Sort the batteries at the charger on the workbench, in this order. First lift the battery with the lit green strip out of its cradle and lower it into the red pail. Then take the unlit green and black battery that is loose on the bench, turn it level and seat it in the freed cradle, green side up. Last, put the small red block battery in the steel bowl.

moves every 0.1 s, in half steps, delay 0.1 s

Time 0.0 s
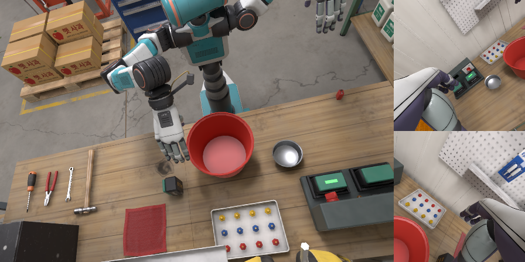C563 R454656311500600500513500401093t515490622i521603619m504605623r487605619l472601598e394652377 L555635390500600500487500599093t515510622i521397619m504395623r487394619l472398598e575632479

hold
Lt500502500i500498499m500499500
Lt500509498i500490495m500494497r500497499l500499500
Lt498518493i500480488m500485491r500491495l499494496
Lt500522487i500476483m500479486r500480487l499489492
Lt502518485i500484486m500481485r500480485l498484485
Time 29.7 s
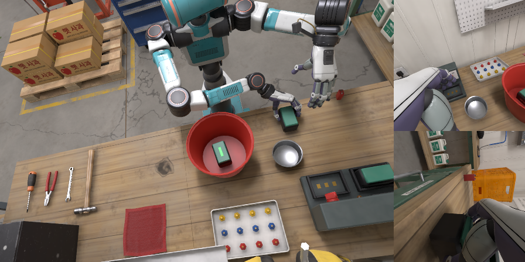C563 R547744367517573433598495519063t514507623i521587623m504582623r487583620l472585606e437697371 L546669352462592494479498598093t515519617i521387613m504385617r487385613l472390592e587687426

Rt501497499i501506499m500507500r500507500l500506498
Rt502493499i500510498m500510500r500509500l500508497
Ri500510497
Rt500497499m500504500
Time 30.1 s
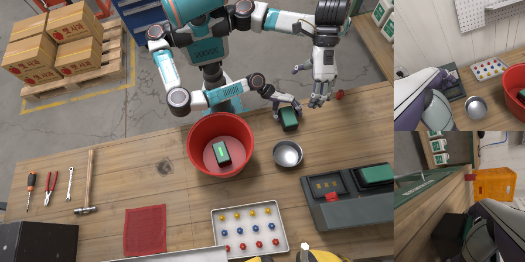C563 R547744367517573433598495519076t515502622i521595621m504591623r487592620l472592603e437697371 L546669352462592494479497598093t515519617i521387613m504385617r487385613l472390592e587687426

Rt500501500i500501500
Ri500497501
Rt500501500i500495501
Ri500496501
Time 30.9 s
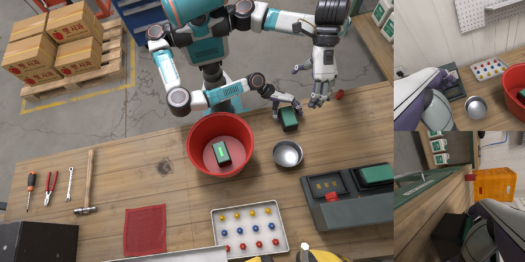C563 R547744368517573433598495519076t515502622i521594622m504593623r487594620l472593603e437697371 L546669352462592494479497598093t515519617i521387613m504385617r487385613l472390592e587687426

R489450517
R481440516503504499500
R468432511507508498500
R453432505509510499500e462426492
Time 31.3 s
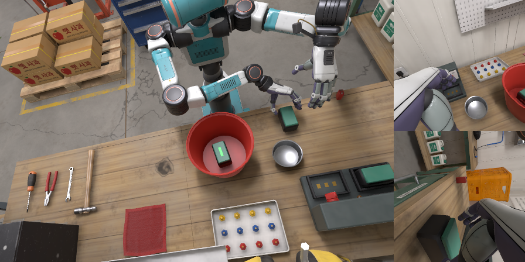C563 R543732371516573434598494517076t515502622i521593622m504593623r487594620l472593603e436691370 L546670352462592494479497598093t515519617i521387613m504385617r487385613l472390592e587687426

R438434495510514497500e448402495
R430436485512518496500e437420497 L502504501
R425438483517520496500 L500522506500502500500
R421440482517522496500 L501542509m500501501l500501501
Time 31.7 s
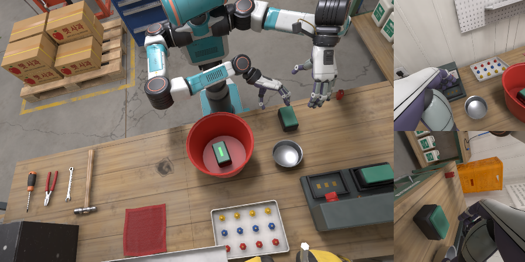C563 R529718369511579439599491505076t515502622i521593622m504593623r487594620l472593603e425674369 L546670353462592494479498598093t515519617i521387613m504385617r487385613l472390592e587687427

R420438479514522497500 L504564512499502502500t500497501m500501500r500501501
R421438482514520497500 L504580517497504501500t501493503i500502501m500502501
R419438481515520495500 L503592520497504501500t501500500i500499500m499500500
R419438481515522495500 L503598520499504502500t500498501i500501500m500501500
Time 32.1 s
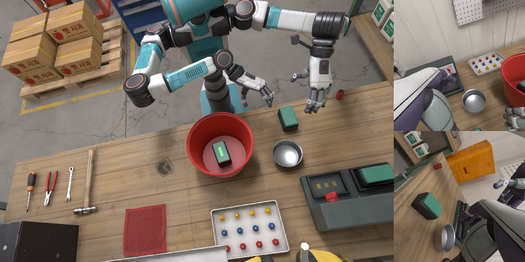C563 R512705366505585447599488489076t515502622i521593622m504593623r487594620l472593603e408667369 L547686355461592494481499598093t515515619i521388614m504387618r487386614l472391593e591694437

R419440481516522498500 L505602521499504502500t500504499m500499500
R424442481514520497500 L506602522499504502500i500501501
R434448482512518496500 L504600523499504502500
R445456487512514498500 L503598520499504502500
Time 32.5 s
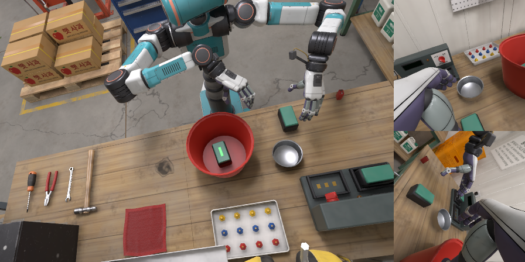C563 R495693361500590457595486472076t515502622i521593622m504593623r487594620l472593603e392662373 L548708360460591495484499599093t515518618i521388614m504386618r487386614l472391593e595696455

R461470491507510498500 L504588517499504502500
R474480494504508500500 L505572515497502501500
R488490497 L502550512
L502530507499500502500
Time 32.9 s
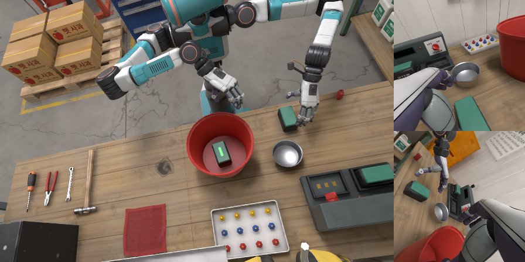C563 R487687360498592462593487465076t515502622i521593622m504593623r487594620l472593603e384660376 L549726364459591495487500599093t515519618i521388614m504386618r487386614l472391593e596690467

L503514503
R500500500
hold
hold
hold
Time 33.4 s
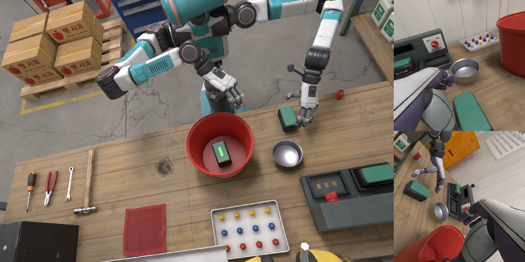C563 R487687360498592462593487465076t515502622i521593622m504593623r487594620l472593603e384659376 L549729364458591495487500599093t515519618i521388614m504386618r487386614l472391593e596688468

hold
L496514500
L491528501
L488538504
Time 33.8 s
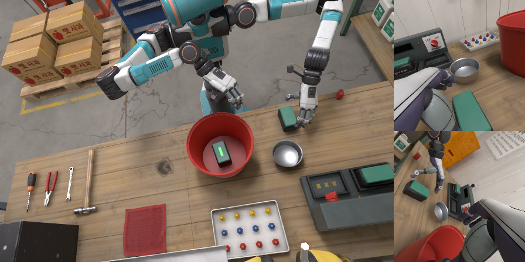C563 R487687360498592462593487465076t515502622i521593622m504593623r487594620l472593603e384659376 L549731364458591495487500599093t515519618i521388614m504386618r487386614l472391593e596688468

L488542502t500498501i500502501m500503501r500501501l500501501
L489538500500498500500t500496502i500501501m500501501r500504503l500504503
L492530499t500489503i500505502m500503501
L494518500t500499500i500501501m500501501r500501501
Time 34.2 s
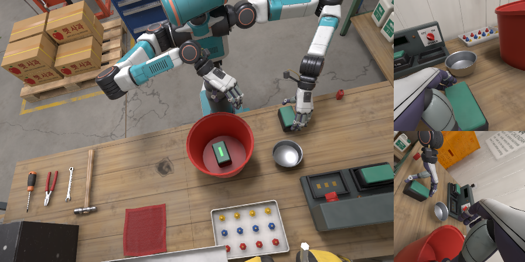C563 R487687360498592462593487465076t515502622i521593622m504593623r487594620l472593603e384659376 L546740364458590494486500599093t515516619i521390615m504387619r487388616l472393595e596691468

L497512501t500499501i500501501m500502501r500502501
Lt500490502i500507502m500504501r500504502
Lt501472503i500515504m500509502r500506502
Lt501471502i500516504m500510502r500507503l500505503
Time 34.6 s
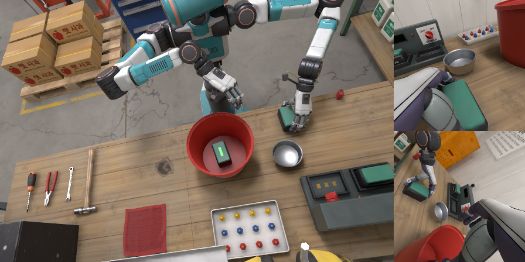C563 R487687360498592462593487465076t515502622i521593622m504593623r487594620l472593603e384659376 L546742364458590494486500599093t515509621i521395617m504391620r487390617l472395596e596693467

Lt501463500i500519504m500511502r501508503
hold
Lt500460499i499522505m500509502r501508503l500503502
hold
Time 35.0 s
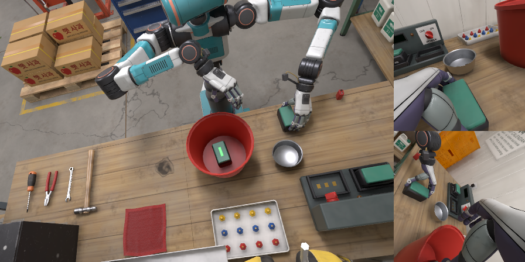C563 R486687360498592462593487465076t515502622i521593622m504593623r487594620l472593603e384659376 L546742364458591494486500599093t517507622i521396618m504397621r487391618l472399599e596692467

Lt499460499
L499498502
L499492502
L499482502
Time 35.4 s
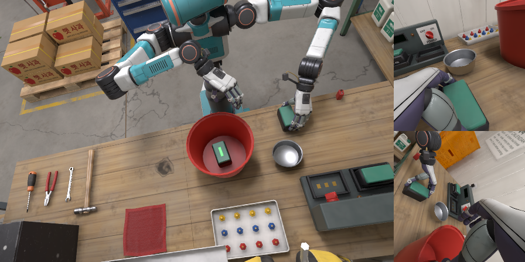C563 R487687360498592462593487465076t515502622i521593622m504593623r487594620l472593603e384659376 L546741364458590494486500599093t516508622i521397619m504398622r487392619l472401600e596692467

L500468500
L500458500t501458498m501507501
L500456500
L499462502
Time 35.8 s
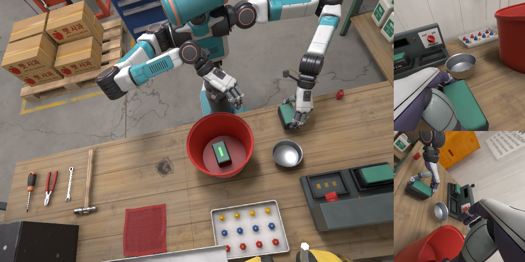C563 R487687359498592462593487465076t515502622i521593622m504593623r487594620l472593603e384659376 L546735364458591494486500599093t515507623i521396619m504398622r487392618l472401600e596691467

L499472502
L500482500
L502490501
hold
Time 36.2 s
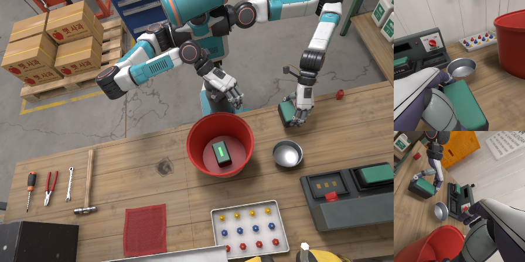C563 R487687360498592462593487465076t515502622i521593622m504593623r487594620l472593603e384659377 L546731364458590494486500599093t515507623i521396619m504397623r487392618l472401600e596690467

hold
L500498500
L501496498
L503490493500494500500
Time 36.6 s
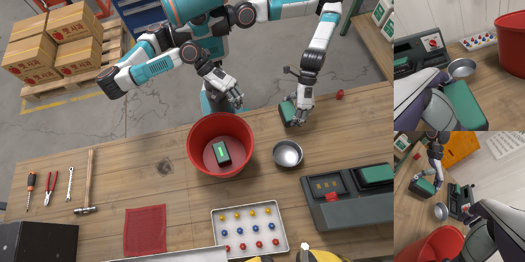C563 R487687360498592462593487465076t515502622i521593622m504593623r487594620l472593603e384659376 L546731364458590494486500599093t515507623i521396619m504397623r487392618l472401600e596690467

L506482485500486500500
L510476476500478500500
L512470470498472499500
L513468467498468499500e497526464
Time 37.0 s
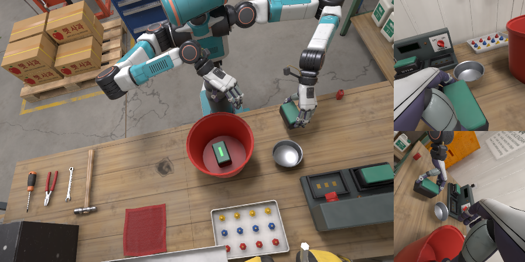C563 R487687360498592462593487465076t515502622i521593622m504593623r487594620l472593603e384659376 L548727360459590489473500596093t515507623i521396619m504397623r487392618l472401600e596693465

L513468462500466500500
L514472458500464500500
L517478457500464500500
L517484457500466500500
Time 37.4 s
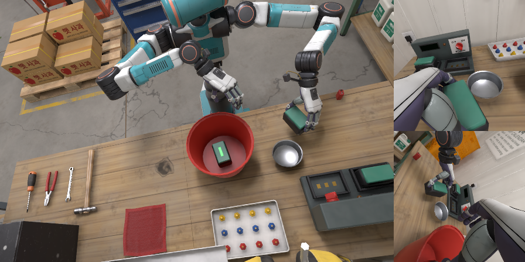C563 R487687360498592462593487465076t515502622i521593622m504593623r487594620l472593603e384660376 L551721351463590478449500586093t515507623i521396619m504397623r487392618l472401600e595700455

L516490455498466499500
L515496452498466499500
L515496452500464500500
L517496453500464500500r502508503
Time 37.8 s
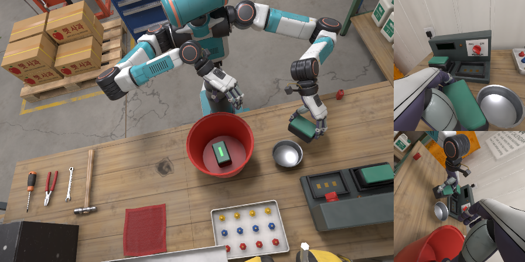C563 R487687360498592462593487465076t515502622i521593622m504593623r487594620l472593603e384660376 L555720340470590469428500570093t515507623i521396619m504397623r487392618l472401600e590707442

L516496450498466499500
R498500499 L514498449498466499500
L513496451500466500500
L513496451500466500500r502510503
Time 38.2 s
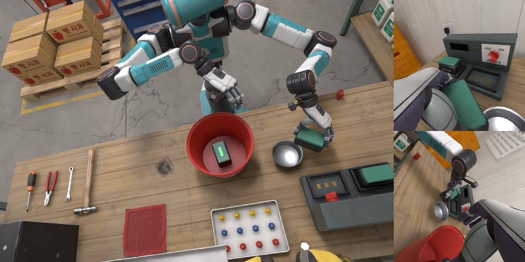C563 R487687360498592462593487465076t515502622i521593622m504593623r487594620l472593603e384660376 L559720329479590462412500548093t515507623i521396619m504397623r487391618l472401600e584711428

L516496450498464499500
L517498451498464499500
L517496453499464502500e461488448
L517496453500466500500i498522504r502507502
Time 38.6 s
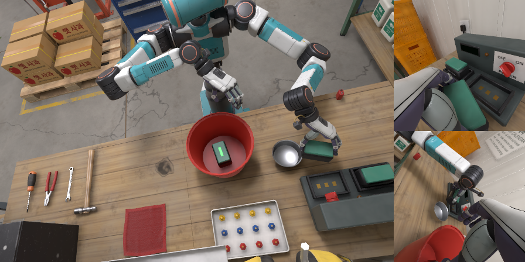C563 R487687360498592462593487465076t515502622i521593622m504593623r487594620l472593603e384660376 L563720317489590457403499523093t515507623i521396619m504397623r487392618l472401600e575712414

L517496453498466499500
L513500451498468499500
R500498500 L513502451498472499500
L511506455498478499500
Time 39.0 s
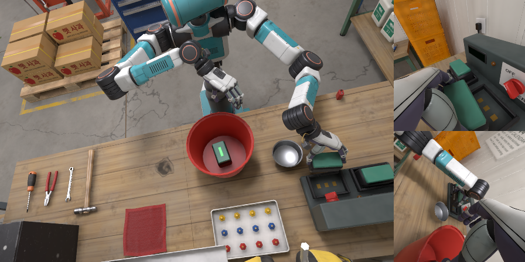C563 R487687360498592462593487465076t515502622i521593622m504593623r487594620l472593603e384660376 L567721306500590456400499498093t515507623i521396619m504397623r487393618l472401600e564708402

L509512456500484500500
L507516462500492500500
L505516470498496499500
L503512482
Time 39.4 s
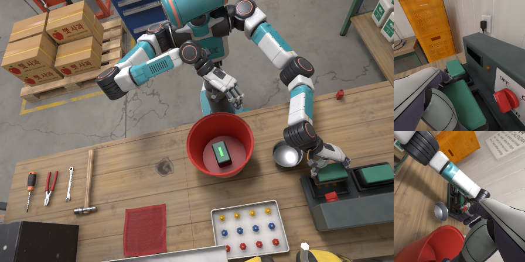C563 R487687360498592462593487465076t515502622i521593622m504593623r487594620l472593603e384660376 L569724297504590456401499488093t515507623i521396619m504397623r487393618l472401600e554705394

L500506489
L500500496
hold
R499498504
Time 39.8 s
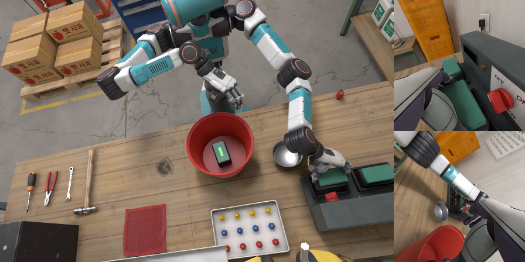C563 R487687360498592462593487464076t515502622i521593622m504593623r487594620l472593603e384660376 L569726294505590456401499487093t515507623i521396619m504397623r487393618l472401600e551704392

hold
hold
hold
L501494503
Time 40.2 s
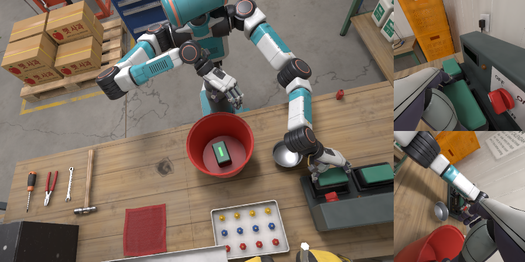C563 R487687360498592462593487465076t515502622i521593622m504593623r487594620l472593603e384660377 L569726294505589456401499487093t515507623i521396619m504397623r487393618l472401600e551704392

hold
hold
hold
L499496497
L498500493
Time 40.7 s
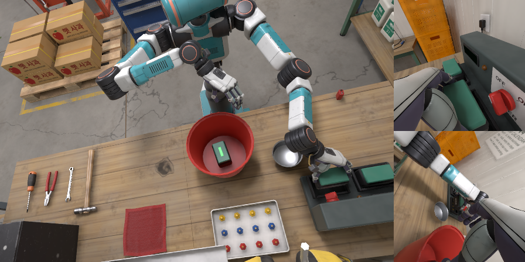C563 R487687360498592462593487465076t515502622i521593622m504593623r487594620l472593603e384660376 L570726294505589456401499487093t515507623i521396619m504397623r487393618l472401600e551704392

L499504491500502500500
L499508491
L500510494
L500512496
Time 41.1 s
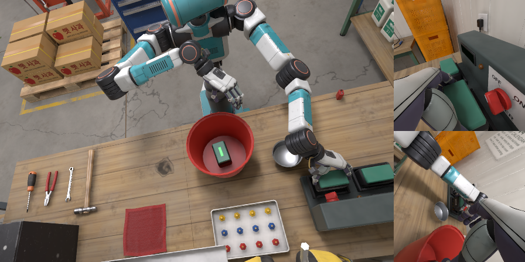C563 R487687360498592462593487465076t515502622i521593622m504593623r487594620l472593603e384660376 L570728292504590456401499488093t515507623i521396619m504397623r487393618l472401600e550704391

L501516498
L500516500
L499514502
L499510502
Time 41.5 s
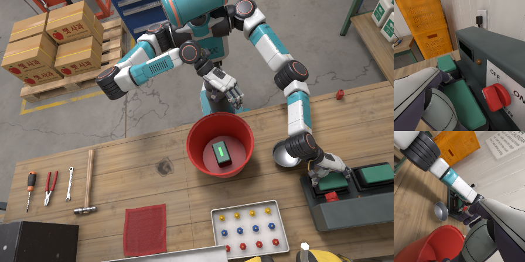C563 R487687360498592462593487465076t515502622i521593622m504593623r487594620l472593603e384660376 L570732291504590456401499488093t515507623i521396619m504397623r487393618l472401600e548705391

L499506502
L500500504
hold
Lt500460498
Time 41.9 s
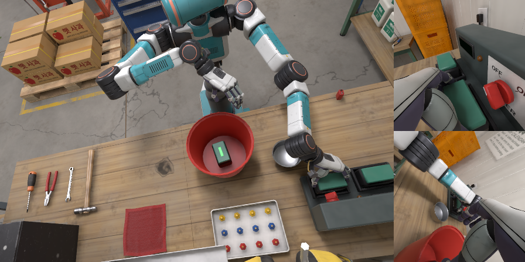C563 R487687360498592462593487465076t515502622i521593622m504593623r487594620l472593603e384660376 L570734292504589455401499488093t515507623i521396619m504397623r487393618l472401600e549706391

hold
L496500499
hold
hold
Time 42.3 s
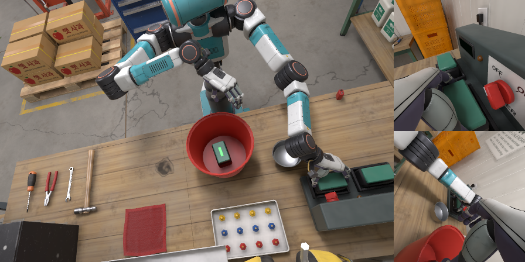C563 R487687360498592462593487465076t515502622i521593622m504593623r487594620l472593603e384660376 L570734292504589455401499488093t515507623i521396619m504397623r487393618l472401600e549706391

L500504500t499470501i499517504m501506501r501505502
L503504503t500490501i500506501m500502500r500502501
Lt500501500i500500499m500499500r500500499
L501502503i499499500r500500499l500499500
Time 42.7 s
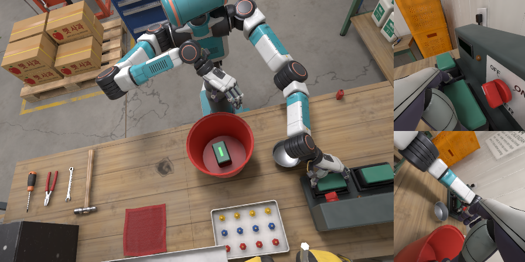C563 R486687360498592462593487465076t515502622i521593622m504593623r487594620l472593603e384660376 L570734291504589455401499489093t516508623i521396618m504397622r487392618l472401600e548706391

Lt499500500i499499500m500499500r500499499
Li499499499m500499500r500498499l500498499
Lt499501498i500499498m500497499r500496498l500497498
Lt498506496i500492494m500492496r500493496l501496497
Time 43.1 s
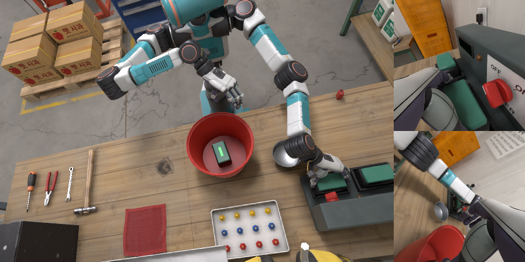C563 R486687360498592462593487465076t515502622i521593622m504593623r487594620l472593603e384660376 L570734292504589456401499488093t516511622i521392617m504396622r487391617l472400600e548707391

L502500501t498508495i500490492m500492496r500495497l500492494
Lt499506497i500496497r500498499
L500494500t500502499i500502501r500501501
L499484504i500505504
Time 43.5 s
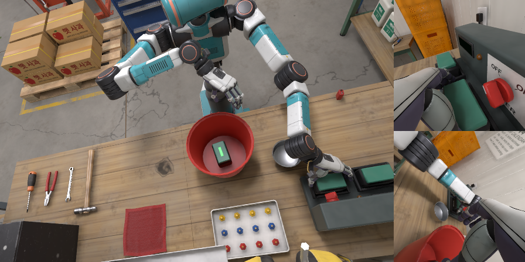C563 R487687360498592462593487465076t515502622i521593622m504593623r487594620l472593603e384660376 L570734292504590456401499488093t514518618i521384611m504388619r487385614l472393594e549707391

L498468510e512486503
L501454520e523484507
L503450529502500501500
L511456547504502500500
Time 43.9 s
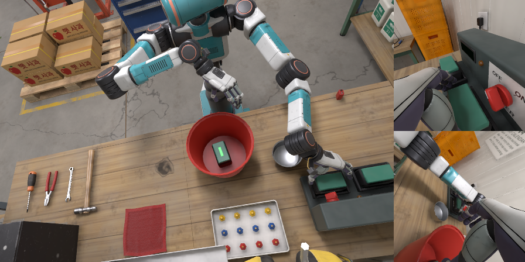C563 R486687360498592462593487465076t515502622i521593622m504593623r487594620l472593603e384660377 L569728293504589455401499488093t515518618i521389615m504387618r487387615l472391593e551704392

L517462565504504500500t500499501i500502501m500501501r500502501l500507505
L526480581506504500500t500495503i500506503m500505503r500506503l500509506
L531494590506504500500t500492504i500508504m500508504r500509504l500510506
L533506595508506501500t500490503i500510504m500510503r500510503l500509505e572518574
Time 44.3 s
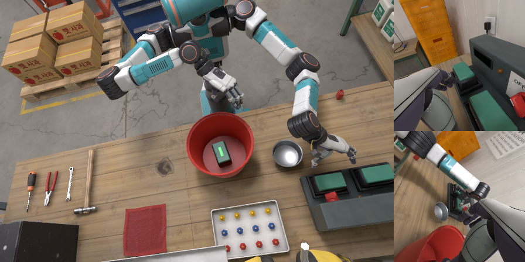C563 R487687360498592462593487465076t515502622i521593622m504593623r487594620l472593603e384660376 L573721307504591458400500490093t515517619i521391616m504389619r487389616l472397597e563706400

L536510600508508501500t500491502i500510504m500511502r500509502e573512583
L539510602508508501500t500494501m500510501r500509501e567508587
L539512602511506500500t500495500i500505501m500510500r500509500l501504502e560504588
L538512599511506500500t500495500i500505501m500510500r500510500l501506502
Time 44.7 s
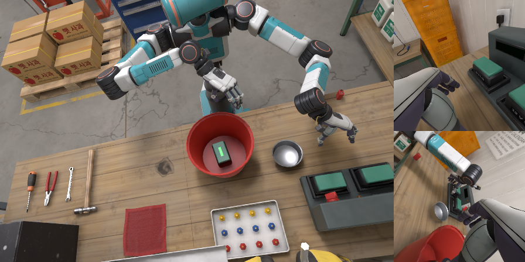C563 R487687360498592462593487465076t515502622i521593622m504593623r487594620l472593603e384660376 L581722328502593462400500495088t515505622i521403621m504402623r487401620l472406602e578710418

L538512599508506501500t501493500i500507502m500510500r500511500l501508503
L539510602508506501500t500491500i500509501m500511500r500511500l500509503
L539510602510506502500t500489500i500510501m500511500r500511500l500507502
L538510599510508502500t500490500i500511500m500511500r500511500l500508502
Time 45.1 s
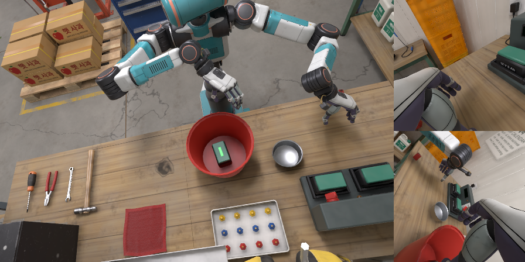C563 R487687360498592462593487465076t515502622i521593622m504593623r487594620l472593603e384660376 L589725350501595468400501500070t515498622i521411623m504414623r487414620l472414605e589708439

L538512599509508499500t500491500i500511500m500505500r500505500l500505501
L538510599509506499500t500492500i500507500m500505500r500505500
L536508598508506501500t500492500i500505500m500504500r500504500l500504501
R499498502 L531504585506506500500i500501500m500501500r500503500e492382596
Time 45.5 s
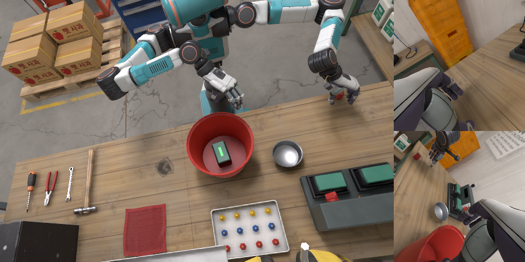C563 R487687360498592462593487465076t515502622i521593622m504593623r487594620l472593603e384660376 L598728372499597475400501505047t515486622i521424623m504424623r487424620l472421607e596692465

L526504569506504500500t501493498i500506499m500503499e483410569
L520504547t500502500i500501500m500501500
L512504530504502501500t500501500i500501500
L505500515t500498500i500498500
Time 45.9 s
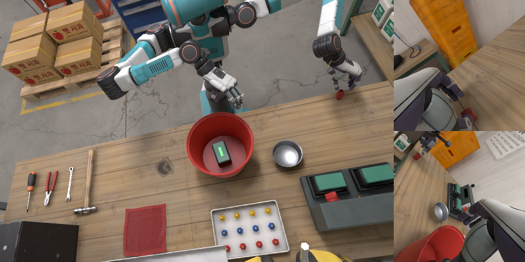C563 R487687360498592462593487465076t515502622i521593622m504593623r487594620l472593603e384660376 L603729387498598478400500508036t515479621i521429622m504428622r487427620l472425608e593671481

Lt501482496i500507499m500504499
L503498503t500499500i500499500m499500500
Lt500497500i500500501m500501500
Lt499507502i500497501m500498501
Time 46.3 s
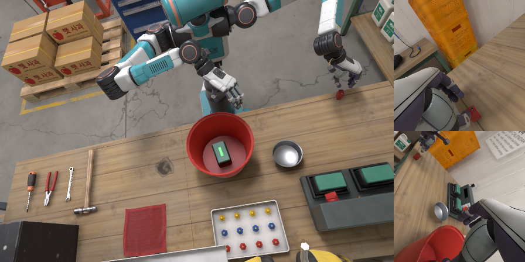C563 R487687360498592462593487465076t515502622i521593622m504593623r487594620l472593603e384660376 L604730389497598479400499509026t516471620i521431622m504430622r487427620l472425608e593669483

hold
R500500500
L498500499t500501500
L499500497
hold
